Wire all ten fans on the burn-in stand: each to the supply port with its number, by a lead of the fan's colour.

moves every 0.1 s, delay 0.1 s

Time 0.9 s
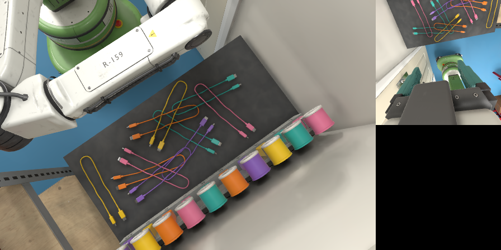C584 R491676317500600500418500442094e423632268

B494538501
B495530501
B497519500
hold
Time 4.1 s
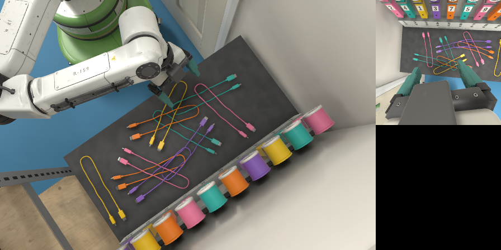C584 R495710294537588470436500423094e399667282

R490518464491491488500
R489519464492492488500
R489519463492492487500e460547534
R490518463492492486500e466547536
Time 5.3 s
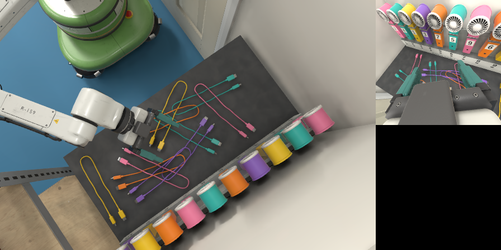C584 R486727261574557465458500409094e363683305

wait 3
R501499502502501499500
R503497504505502497500
R505495506508503494500e501501500
R507492508510504492500e498501501
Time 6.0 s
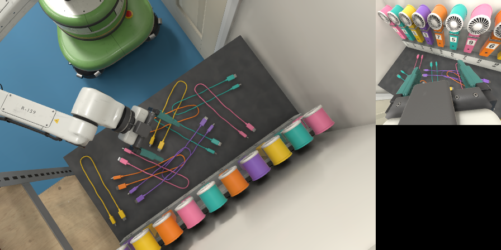C584 R486726262575557466457504410094e363684305

R508490511513505490500e500502501
R510487512517506488500e499502501
R511485513521507487500e500501500
R512483514523508485500e500505501
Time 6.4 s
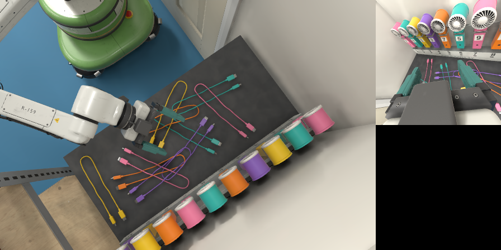C584 R490722266580552471452528417094e363685305

R512480515526508483500e499505502
R512476514530509482500e499506502
R512473513533510482500e500506501
R511471512536511481500e501506501
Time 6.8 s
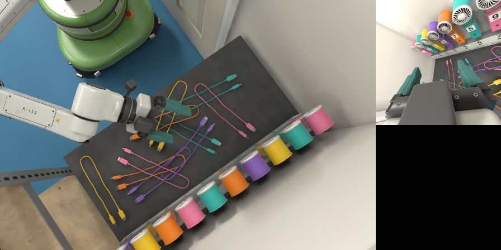C584 R495714272589541479455568442094e363686305

R510470509539511480500e499508502
R508469506541511479500e500507502
R506468502544511479500
R504468498547511479500
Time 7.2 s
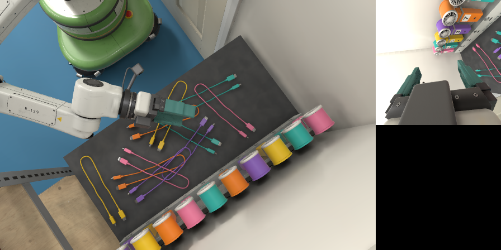C584 R499701276595525483474597498094e363687306

R502469495549511478500
R499472491551510478500
R497475487552510478500
R495479483553510478500
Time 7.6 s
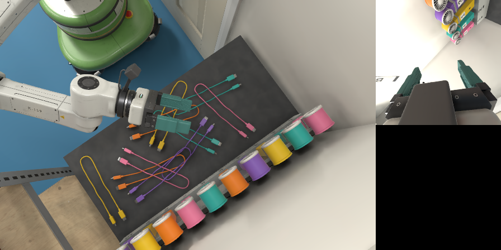C584 R500688274598508479508574567094e362691307

R493484480554509478500
R492489478555509478500
R492495478555509479500
R491502477555509479500e500506502
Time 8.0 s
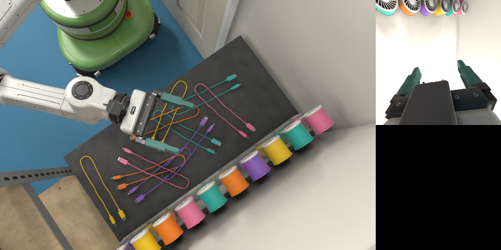C584 R497680266595498468532497595094e362694308

R490508477554510479500e500506502
R490513479554510480500
R491519482553510481500
R492523485551510482500e501507502
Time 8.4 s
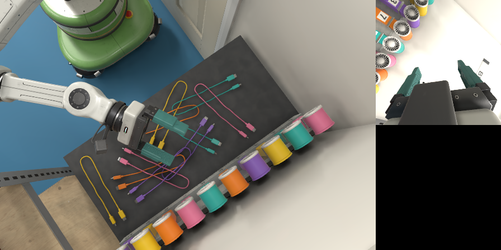C584 R493684256589502454530421554094e362697309

R492527489549511483500e500505502
R492529492548511484500e500504502
R494531496546511485500e500505502
R495532500543512487500e501504501
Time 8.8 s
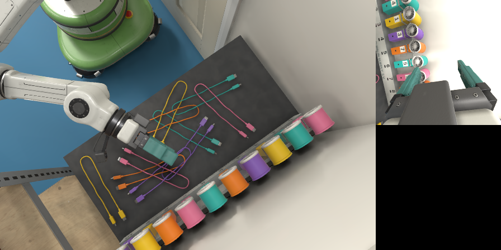C584 R490695251584517448508402480094e362700310

R495532503541512489500
R495530506538511491500
R496528509535510492500e500502501
R497527510532510493500e500502501
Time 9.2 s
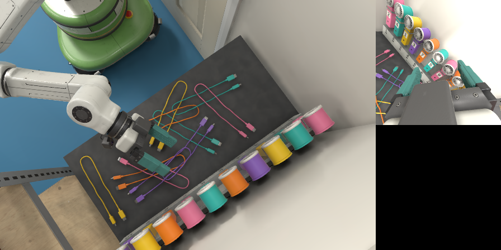C584 R488709252579535450484433428094e362702311

R497525511529510494500e500502501
R498522512526509496500e500500500
R498519512522507497500
R498516511519506498500
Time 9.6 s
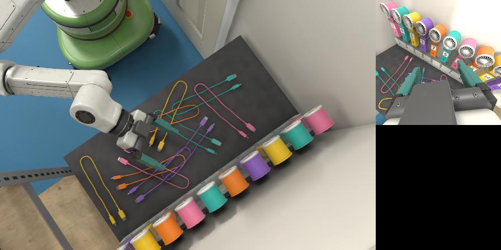C584 R486720256576549458467472410094e362704311

R498513509516505498500
R499509508512504499500
R500506506508503499500
R500504504505502500500
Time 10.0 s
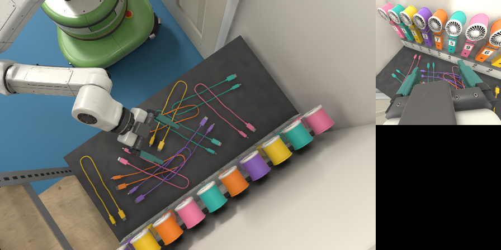C584 R486726260575556464460496409094e362705312

hold
hold
R497503497500505501460
R494507493501511502460
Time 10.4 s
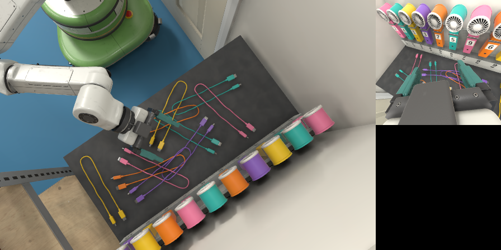C584 R486727261574557465458500409094e363705312

R492511491502515502460
R491512491502518502500
R490513491502519503500e513525503
R489513490502519503460e513519500
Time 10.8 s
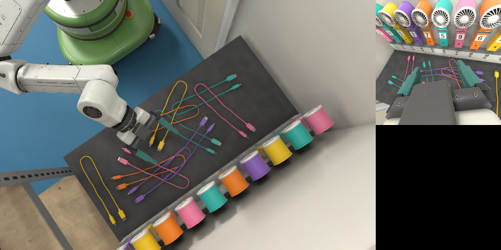C584 R482731258564560453440501420087e366715314

R489513490502518503460
R490512491502518502460
R490512491502518502466
R489513490503519502500
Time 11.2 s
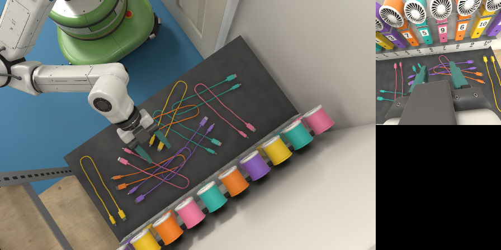C584 R478737254547564439421500439051e373723314

R489513490503519502500
R489512491503518502500e517509494
R489512491503518502500e516508494
R489513491503518501500e517509495
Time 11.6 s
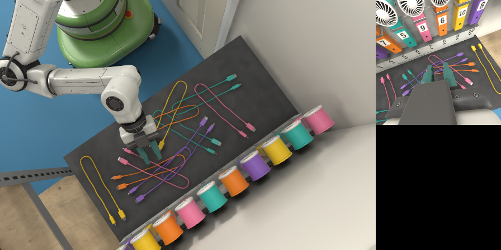C584 R473742250527568432407500463026e380729312

R489513491503518501500e518509495
R489512491503519501500e518509495
R489512491503519500500e518508495
R489512491503518500500
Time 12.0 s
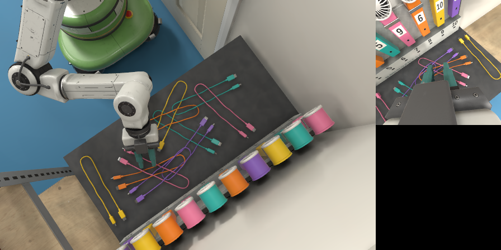C584 R468748246507572431400500490026e388733310

R489513492503518500500
R489513492503518500500
R489512492503518500500
R488512491503518499500e516503495
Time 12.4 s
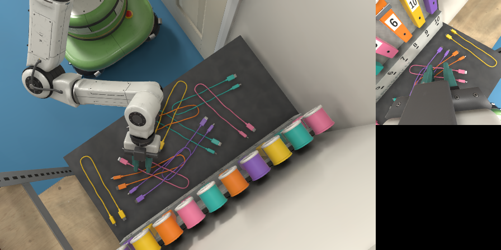C584 R463754242489575435402500517026e395737309

R489513492503518499500e515502496
R488512492503518499500e515502496
R489512492503518499500e515503496
R489513492503518498500e515503496
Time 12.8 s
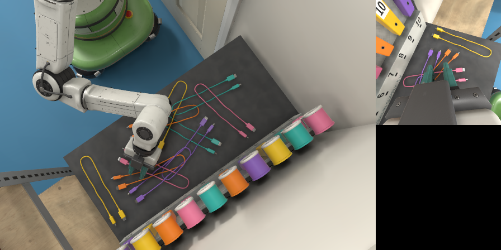C584 R458759238473578444410500543026e402738307

R489513493503518498500e515502497
R489512493502518498500e514501497
R489512493502518498500e513500496
R489512493502518498500
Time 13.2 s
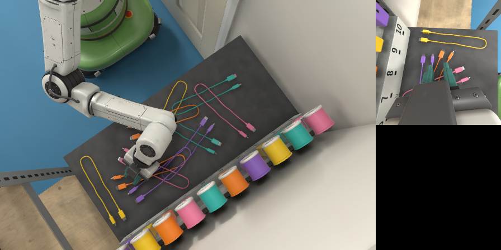C584 R454765235461581457425500566026e408739306

R489512492502518497500
R489512493502518497500e510496494
R489512493502518497500e508494493
R490512493501518497500e509495494
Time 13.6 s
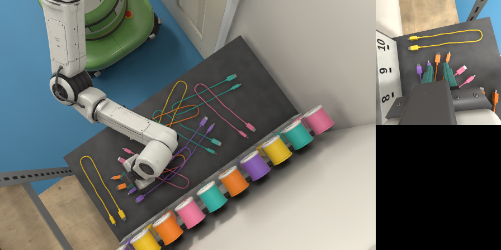C584 R449771231455584471446500584026e413738304

R491510494500515498500
R493508496500512498500
R496504497
R499501499500502499500
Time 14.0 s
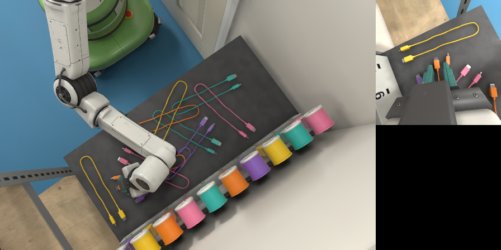C584 R445775229452586483467500594026e417737302

hold
hold
R499506498500499501500
R498513497
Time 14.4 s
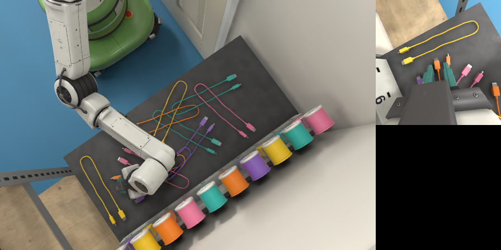C584 R445776229453587484469500595026e417737302

R498516496500498500500
R498514497500498500500
R498509498
hold
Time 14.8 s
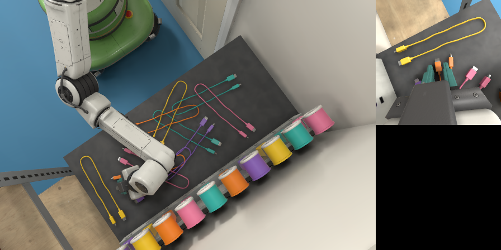C584 R444782227452586483467500594026e418737302

hold
hold
R500500500500500500474
hold
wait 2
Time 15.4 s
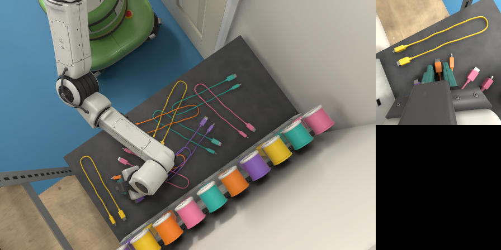C584 R444783227452586483467500594026e418738302

hold
hold
R503492501500498500500
R509480502500496500500e497495496
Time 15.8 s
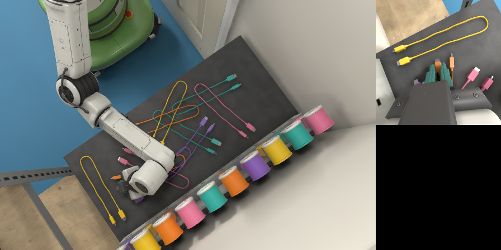C584 R444783227452586483467500594014e418738302

R514478503500491500500
R518488503500486500500
R521497503501482500500
R521499503500481500500
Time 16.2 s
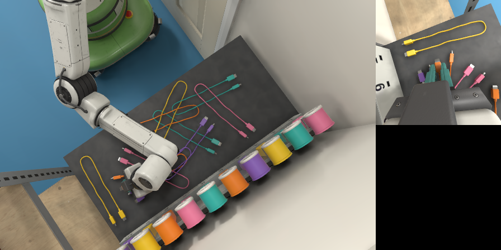C584 R448776228454586478457500590014e417737302

R521499503500481500500e494501501
R521499503500482500500
R521498502500482500500
R521499503500481499500
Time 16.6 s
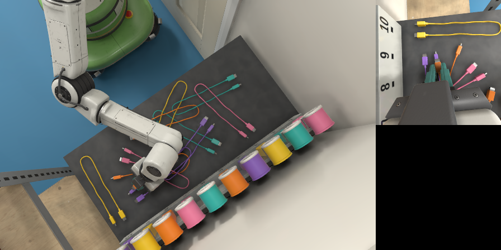C584 R458775229463586466431500573014e415737302

R521499503500481499500
R521499503500481500500e495497499
R522499503500481500500e495496498
R522499503500481500500e496497498
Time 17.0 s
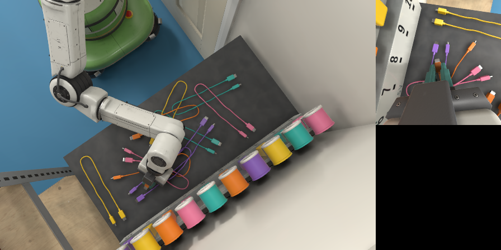C584 R468775230474586456414500551014e413737303

R521499504500482500500e496498498
R521498504500482500500e496497498
R522499504500481500500e496496498
R522499504500481500500
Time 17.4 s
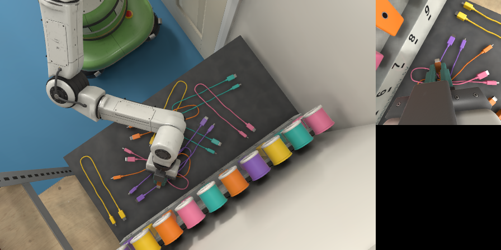C584 R477775232487586451403499525014e411736302

R521499504500481500500
R522498504500481499500
R522499504500481499500
R522499504500482500500e498492494
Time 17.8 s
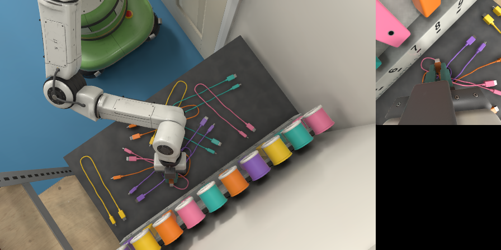C584 R486774233502586449400500496014e410734301

R522499505500482500500
R522498505500481500500
R522499505501481500500
R521498505501481499500
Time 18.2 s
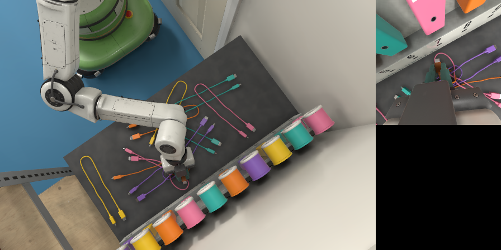C584 R496774235515586451405499469014e410731299

R519498505500483499500
R516499504500486500500e500491493
R512499503500490500500
R505499501
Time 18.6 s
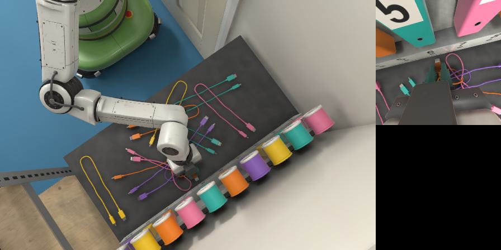C584 R504774237526586457415500448014e410728296

hold
hold
hold
R502500497498500498500
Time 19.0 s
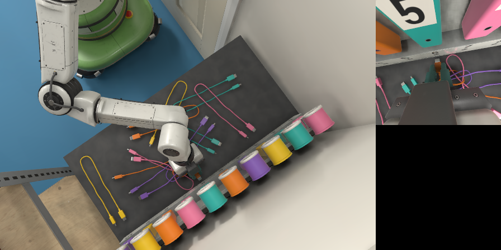C584 R506773238529586458418500443014e410727295

R504500495496500497500
R505500493496500498500
R505500493
R505499492
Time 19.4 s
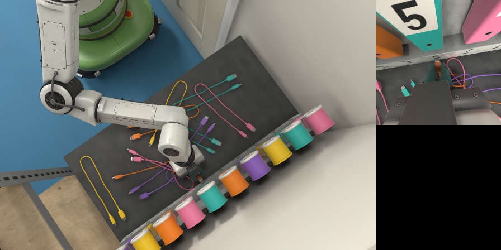C584 R507774235531583455418500443014e411729296

R505499492
R507500490
R507500489
R506500491
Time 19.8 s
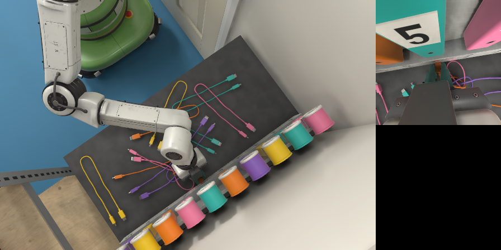C584 R508773234531584456418499443014e413727295

hold
hold
R501499498
R498499502
R498499503
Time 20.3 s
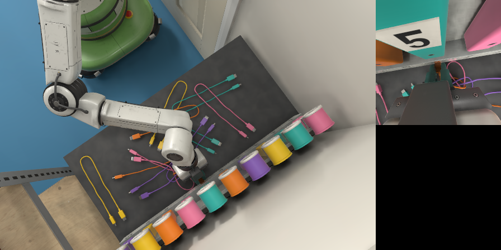C584 R509774233530585456418499443014e413727295

Re496498500
hold
hold
R499498503501500500510
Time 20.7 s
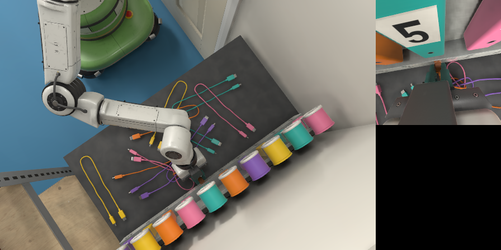C584 R509774233532583454418499443014e412728295

R498498503501500500506
hold
hold
hold
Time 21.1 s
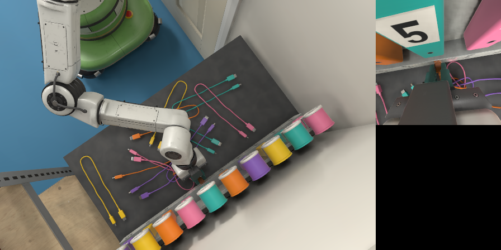C584 R509774234532583455418500442019e412728295

R500500500
R499498501
R495488506500497500500
R490479511500494500500
